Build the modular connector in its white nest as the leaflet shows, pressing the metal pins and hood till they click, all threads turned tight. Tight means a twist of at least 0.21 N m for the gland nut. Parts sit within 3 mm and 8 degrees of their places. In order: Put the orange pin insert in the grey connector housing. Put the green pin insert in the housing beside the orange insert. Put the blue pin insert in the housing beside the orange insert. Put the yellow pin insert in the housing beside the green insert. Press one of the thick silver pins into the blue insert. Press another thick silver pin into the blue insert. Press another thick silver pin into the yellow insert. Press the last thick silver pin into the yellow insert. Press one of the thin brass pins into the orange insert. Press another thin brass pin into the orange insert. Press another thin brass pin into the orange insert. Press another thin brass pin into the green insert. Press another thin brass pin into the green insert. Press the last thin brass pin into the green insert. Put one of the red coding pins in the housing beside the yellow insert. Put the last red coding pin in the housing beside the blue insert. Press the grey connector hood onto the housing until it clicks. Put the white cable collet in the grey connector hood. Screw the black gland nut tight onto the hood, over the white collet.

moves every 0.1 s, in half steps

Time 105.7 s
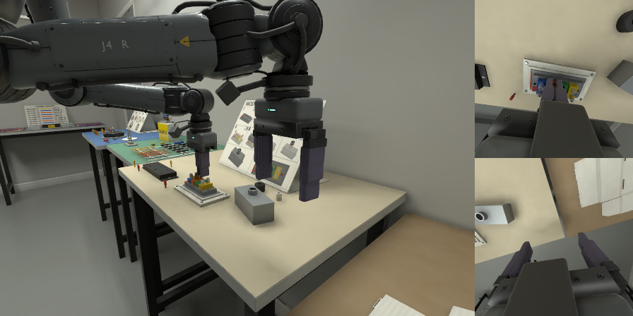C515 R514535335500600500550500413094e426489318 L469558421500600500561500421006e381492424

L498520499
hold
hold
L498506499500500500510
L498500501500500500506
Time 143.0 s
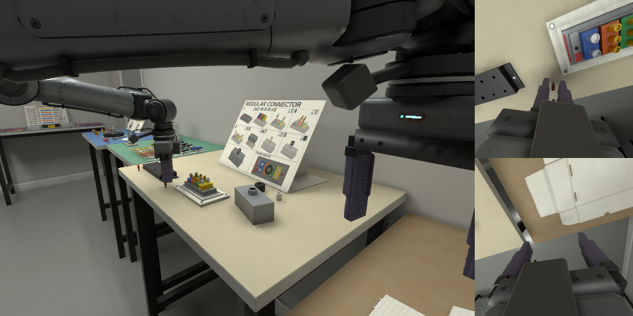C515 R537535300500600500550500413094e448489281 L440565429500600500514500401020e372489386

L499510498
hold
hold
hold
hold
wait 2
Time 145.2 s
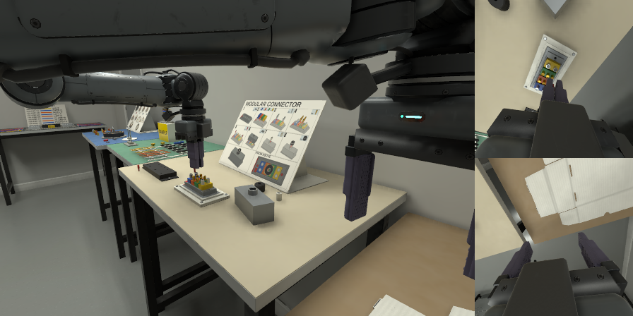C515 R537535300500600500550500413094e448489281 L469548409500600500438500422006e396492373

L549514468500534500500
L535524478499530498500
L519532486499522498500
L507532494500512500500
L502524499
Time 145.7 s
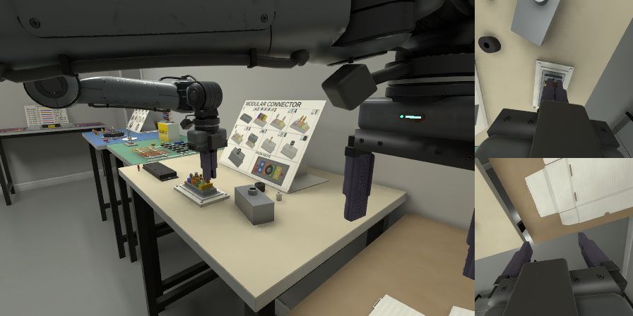C515 R536535300500600500550500413094e448489281 L477555404500600501421501439006e398493387

L500514500
hold
hold
hold
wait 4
L500504500498500501500
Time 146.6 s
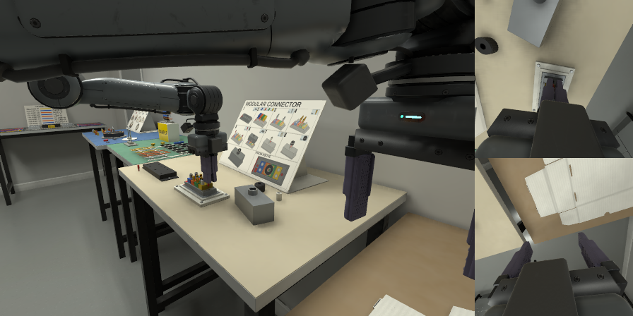C515 R537535300500600500550500413094e448489281 L477557404500600501421501439006e397493389

L500508500
L500510500
L498508501
L499508498
L499508498
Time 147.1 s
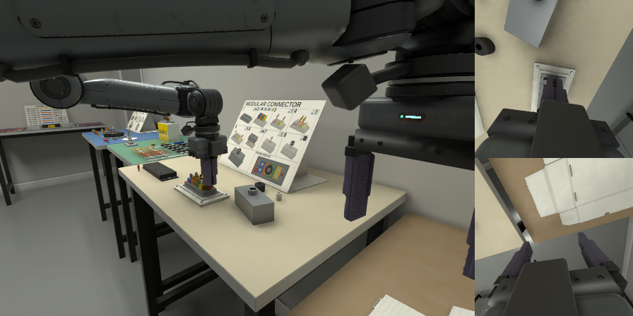C515 R537535300500600500550500413094e448489281 L477559403500600500421500439006e396492392

hold
hold
L500508500
L500514500
L498512501
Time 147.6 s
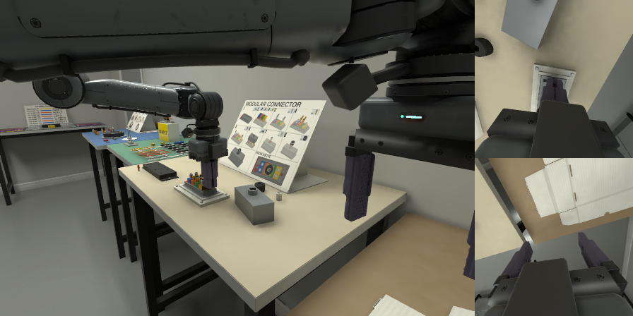C515 R537535300500600500550500413094e448489281 L477561403500600500421500439006e396492394

L498508501500500500510
L498506501500500500509
hold
L500500500
hold
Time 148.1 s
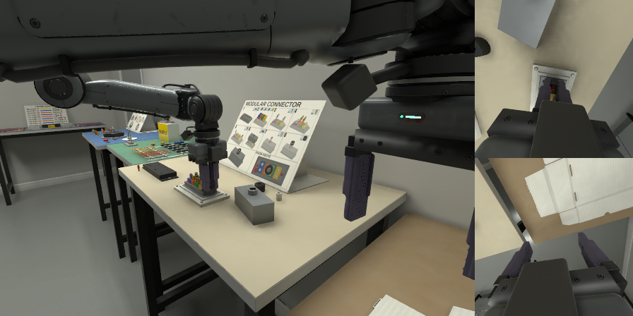C515 R537535300500600500550500413094e448489281 L476562404500600500421500439016e395492396

hold
hold
hold
hold
L502476499500500500505
L499452502500498500500
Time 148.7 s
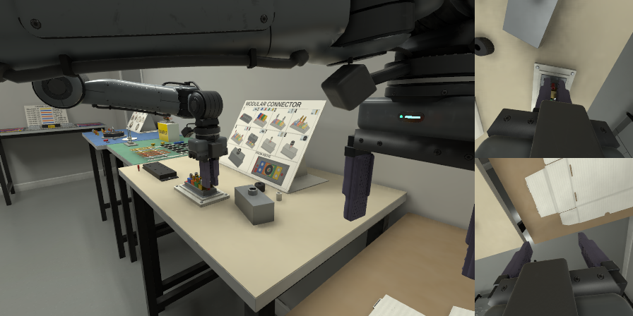C515 R537535300500600500550500413094e448489281 L477559404500600500421500439015e396492393

L487446512500484500500
L468450528500470500500
L450468543501464502500
L440486554501462502500
L438496559500460500500
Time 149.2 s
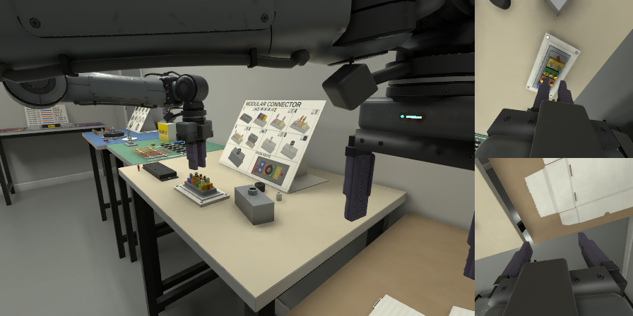C515 R537535300500600500550500413094e448489281 L465550414501600499443500418020e396492374

L440500558500460500500
L441500556500462500500
L439500557501462502500
L440500558502462501500
L440500558502462499500
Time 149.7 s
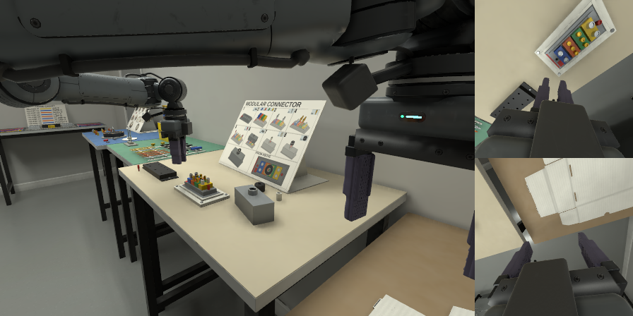C515 R537535300500600500550500413094e448489281 L449550430501600500476500403020e394491369

L440500558500462500500
L441500556500462500500e523500500
L441500558501462502500
L440498558501462502500
L440498558500462500500
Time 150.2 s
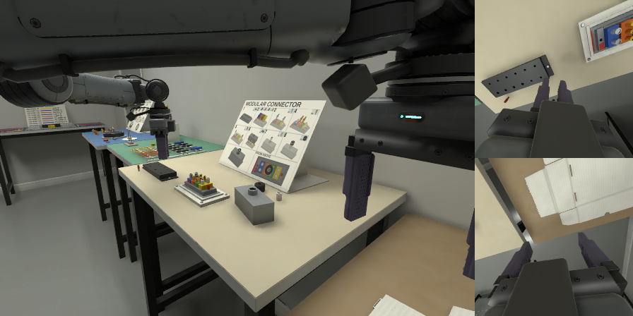C515 R537535300500600500550500413094e448489281 L432550446501600499513499401020e399491369

L441500556500462500500
L439500557501462502500
L440500558502462501500
L440500558502462501500
L439500557501462502500
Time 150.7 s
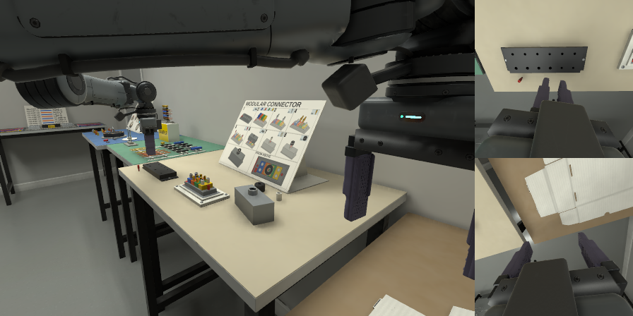C515 R537535300500600500550500413094e448489281 L415550462501600500548500412020e402492377

L440498558500462500500
L441500558500462500500
L443510555501462502500
L446520551501464502500
L464536533500472500500
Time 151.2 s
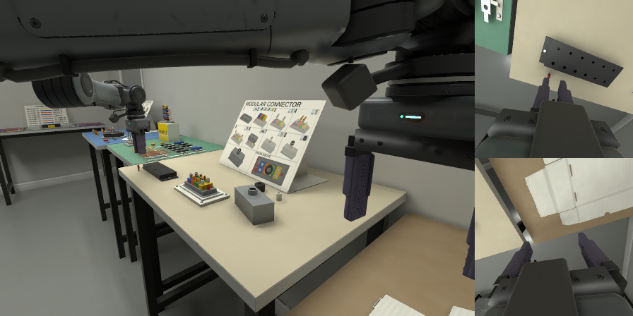C515 R536535300500600500550500413094e448489281 L400553477500600500576499434020e399493389

L483546515500480500500
L495542504501488502500
L498528501
L500514500502500499500
hold
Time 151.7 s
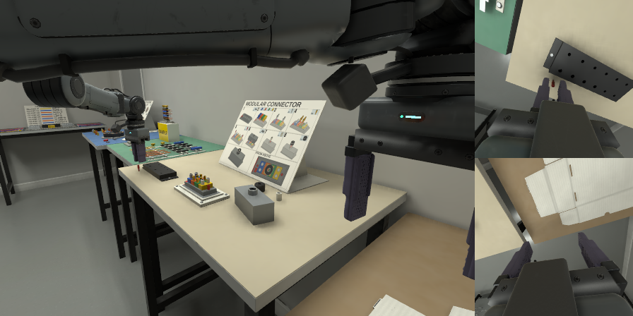C515 R537535300500600500550500413094e448489281 L398561478500600500580500440020e393492392

hold
hold
hold
L499506498
L499512498
L500516500
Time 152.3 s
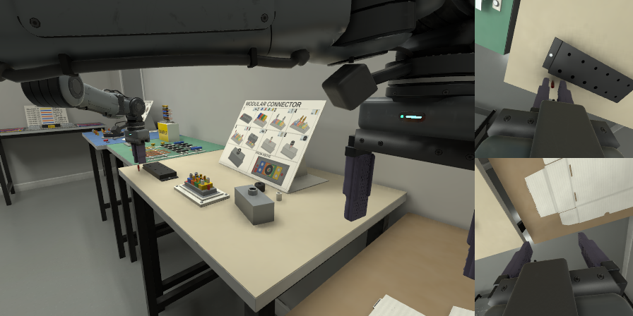C515 R537535300500600500550500413094e448489281 L399563478500600500580500440020e392492392

L500516500500500500480
L500512500
L500508500
hold
hold
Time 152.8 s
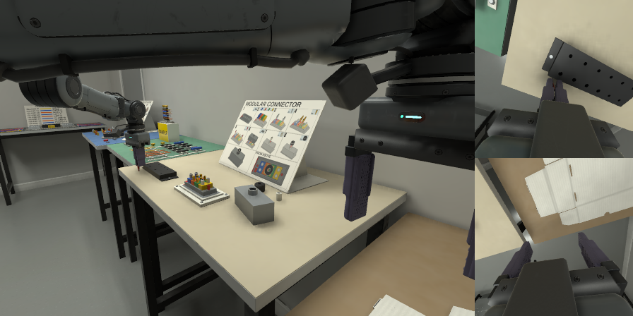C515 R537535300500600500550500413094e448489281 L398565478500600500580500440006e390492392

hold
L501480498500496500500
L505460495500488500500
L519448486500478500500
L534446472500468500500
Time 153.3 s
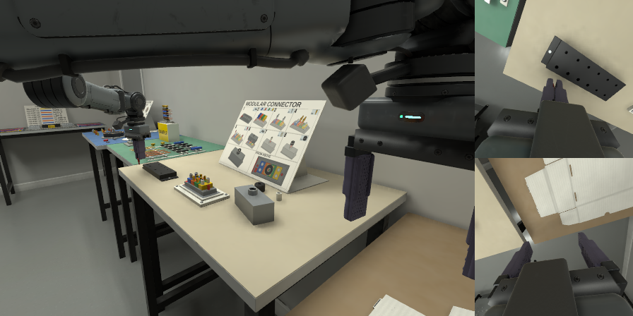C515 R537535300500600500550500413094e448489281 L401556475500600500587500451006e395493389

L551458459500464500500
L561476450498462501500
L563488445498462501500
L563496445500464500500
L563500445500464500500
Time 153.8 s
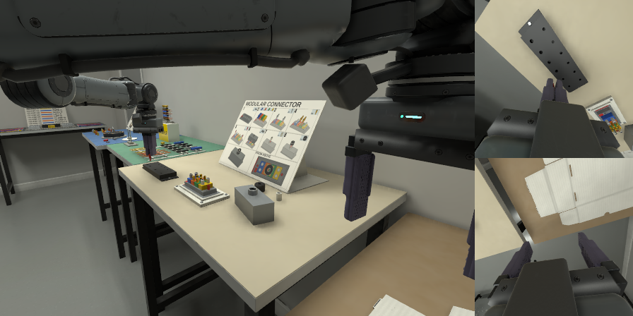C515 R537535300500600500550500413094e448489281 L418551461500600500599500484006e397492375

L566502446499462498500
L566500446499462498500
L565500444500462500500
L565500444500464500500
L566500446499464498500
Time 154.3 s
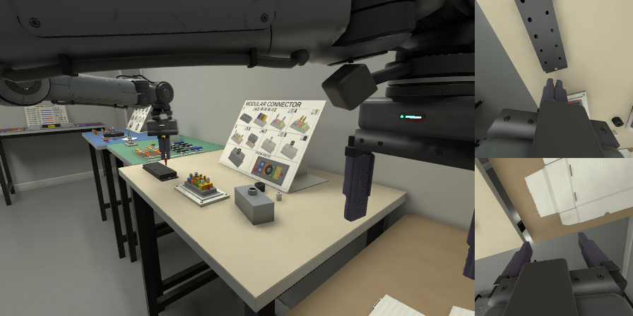C515 R537535300500600500550500413094e448489281 L436551446500600500598500520006e388491370

L566500446499462498500
L564500447500462500500
L564502447500464500500
L562506447499464498500
L554510456499468498500
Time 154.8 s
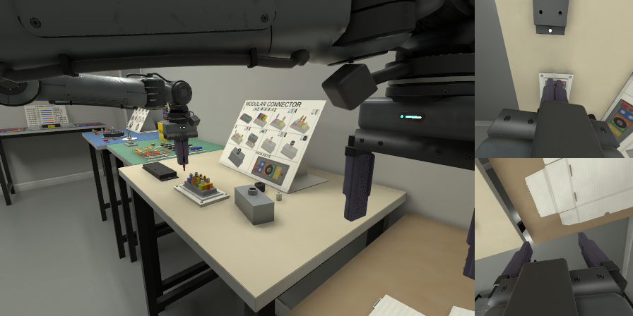C515 R537535300500600500550500413094e448489281 L453552431500600501585500553006e382491375

L540514466499476498500
L522516481500486500500
L509516493500494500500
L503510497
hold
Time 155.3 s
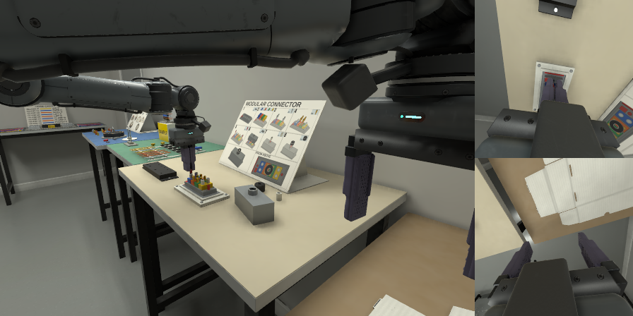C515 R537535300500600500550500413094e448489281 L458556427500600501579500561006e383491377

L500502500
hold
hold
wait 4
L499500502
hold
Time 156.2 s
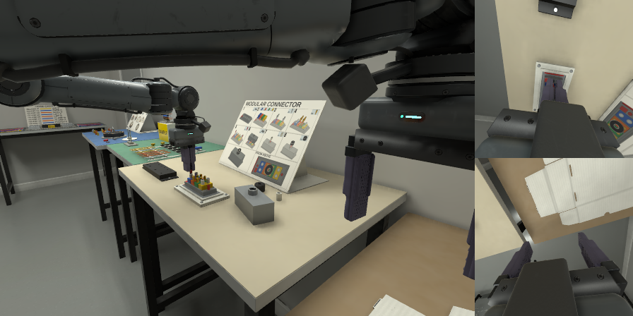C515 R537535300500600500550500413094e448489281 L458556428500600501580499561006e383491377

hold
hold
L502504499
L501508502498498501500
L501510502
L500508500
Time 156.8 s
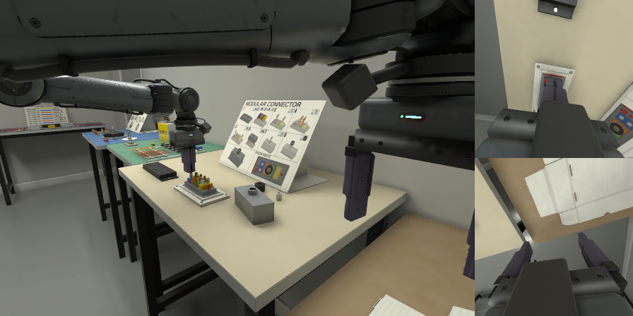C515 R537535300500600500550500413094e448489281 L458557428500600500579500561006e385491377

L500508500
L500508500
hold
hold
hold
L500506500
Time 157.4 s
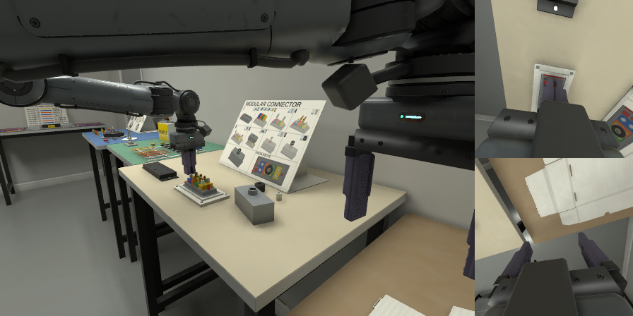C515 R537535300500600500550500413094e448489281 L458559428500600500579500561006e385491377

L500512500
L500512500
L500508500500500500510
L500504500500500500509
hold
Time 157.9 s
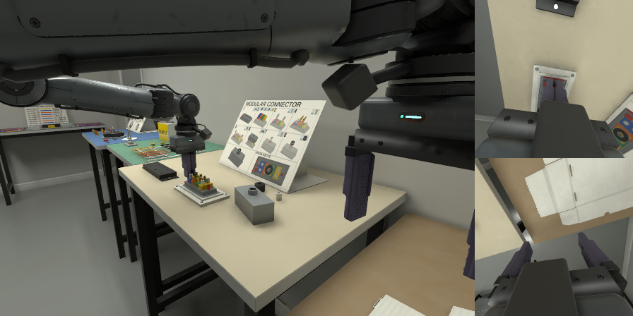C515 R537535300500600500550500413094e448489281 L458561428500600500579500561006e385491376

hold
hold
hold
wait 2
L500480500500502500540
L505458496500502500540
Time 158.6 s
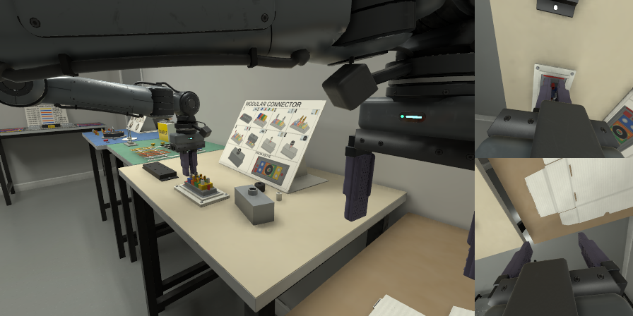C515 R537535300500600500550500413094e448489281 L458558428500600500579500561015e385491376

L527454476500506500540
L553460452500512500540
L570476437500514500537
L576492431500514500500
L578500428499514498500
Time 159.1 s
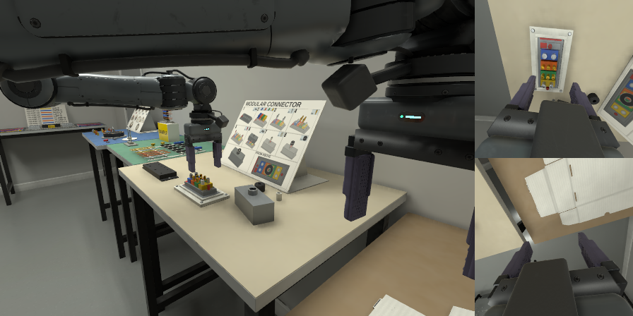C515 R537535300500600500550500413094e448489281 L474551413500600500586500552070e388492384

L578500428499514498500
L578500428500514500500
L578498428500514500500
L576498429499514498500
L572500432499512498500
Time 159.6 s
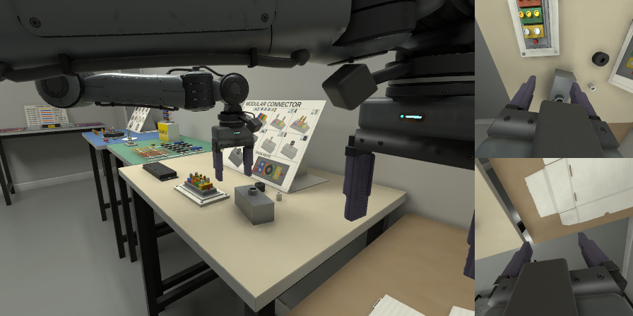C515 R537535300500600500550500413094e448489281 L495551393500600501592499540070e403492387

L562506441500510500500
L550510455500510500500
L528516474
L511518489498502499500
hold
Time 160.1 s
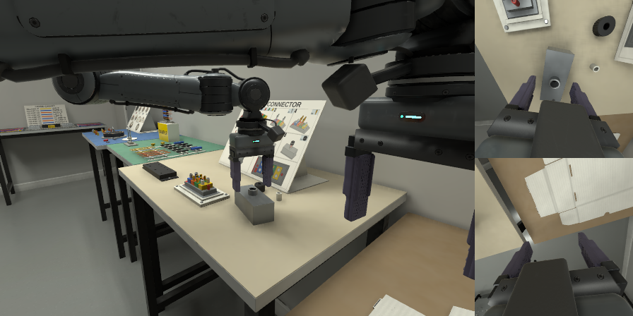C515 R537535300500600500550500413094e448489281 L505555384500600500594500534070e415491384

L500504500
hold
hold
hold
L502512501500502500500
L503526503
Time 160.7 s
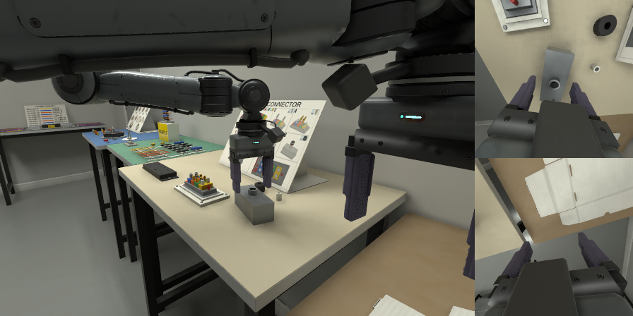C515 R537535300500600500550500413094e448489281 L505556385501600500594500534070e415491384

L502532501
L500532500500500500460
L500526500501500502460
L500516500502502499460
hold
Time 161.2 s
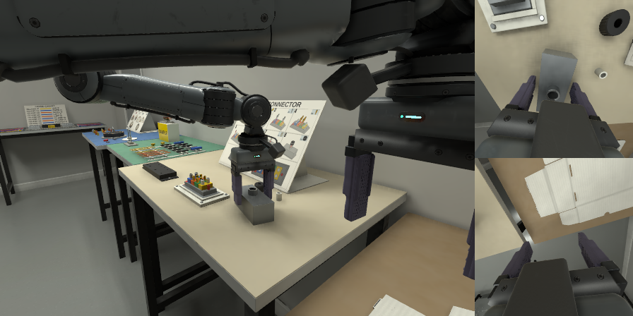C515 R537535300500600500550500413094e448489281 L505563385500600500594500533070e417490383

L498502501500500500500
L500500500500500500460
L500500500500500500490
L500500500500500500490
L500500500500500500490
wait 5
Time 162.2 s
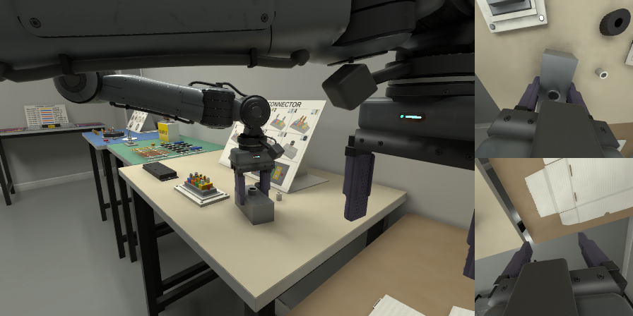C515 R537535300500600500550500413094e448489281 L505564385500600501594499533053e416490383

L500478500500496500500
L497452503500494500500
L485428514500490500500
L468416528500486500500
L446430544499484502500
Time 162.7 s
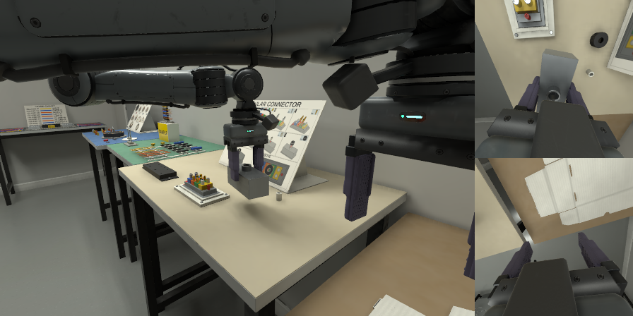C515 R537535300500600500550500413094e448489281 L500547389501600501591499541053e411491387

L427458558499484502500
L417480569500482500500
L414494570500482500500
L416500569501484502500
L419504566501484502500
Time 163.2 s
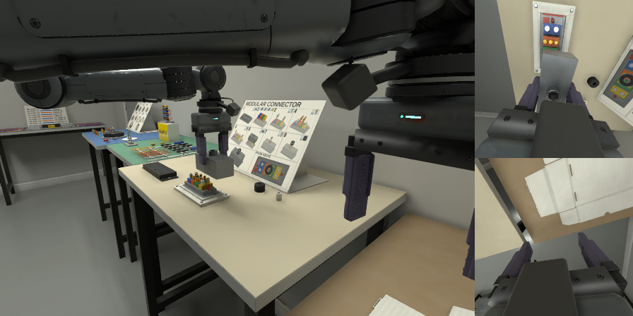C515 R537535300500600500550500413094e448489282 L477544407500600500583500555053e391492389

L429508559501486502500
L444514545500488500500
L470518525
L490518509
L499512502501498502500
